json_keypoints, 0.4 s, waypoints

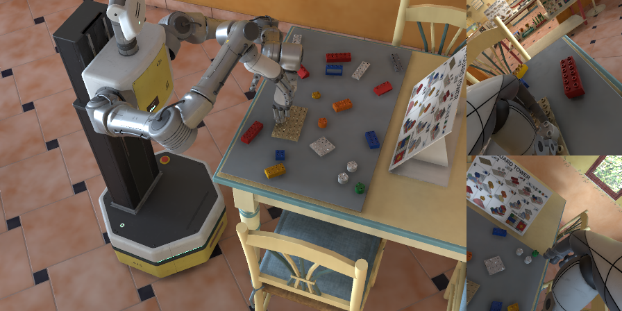R 562 -2 325, 0 0 -100, 100 0 0, 104, tips 9 -10 133, 25 112 135, 7 113 135, -11 113 131. L 526 154 36, 0 0 -100, -15 99 0, 15, tips 15 -27 134, 16 -68 135, 7 -48 68, -11 -46 60. Base. Camera 1070 -1174 1608, -31 55 -78, 91 41 -7
{"right": {"points": [561.8, -1.8, 444.9, 499.8, -2.0, 325.0, 623.5, -2.0, 324.8], "thumb": [8.8, -9.9, 133.1], "index": [24.9, 112.2, 134.9], "middle": [6.5, 112.7, 135.3], "ring": [-11.4, 113.1, 131.3]}, "left": {"points": [525.5, 153.5, 156.1, 523.1, 171.2, 36.2, 528.3, 137.0, 36.0], "thumb": [14.8, -27.2, 133.9], "index": [16.5, -67.9, 134.6], "middle": [7.1, -48.2, 68.0], "ring": [-11.2, -46.3, 59.9]}, "base": [0.0, 0.0, 0.000]}

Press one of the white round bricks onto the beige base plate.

{"right": {"points": [562.6, -1.4, 444.8, 500.7, -1.5, 324.8, 624.4, -1.5, 324.7]}, "left": {"points": [524.3, 157.5, 156.8, 522.9, 173.7, 36.6, 528.3, 139.0, 37.0], "thumb": [14.8, -26.4, 133.9], "index": [17.5, -67.5, 134.9], "middle": [7.0, -48.3, 68.0], "ring": [-11.1, -45.5, 60.6]}, "base": [0.7, 0.5, 0.000]}
